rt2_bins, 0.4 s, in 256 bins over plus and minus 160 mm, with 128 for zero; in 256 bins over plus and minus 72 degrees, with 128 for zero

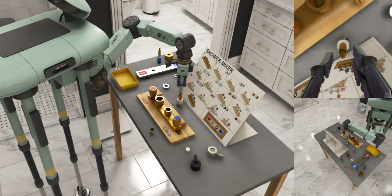R 549 -284 130, 0 0 -100, 81 58 0, 35. Base. Camera -396 -980 1022, 55 54 -64, 70 -71 0

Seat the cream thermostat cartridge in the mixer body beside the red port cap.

0 128 128 95 128 128 128 191 128 128 128
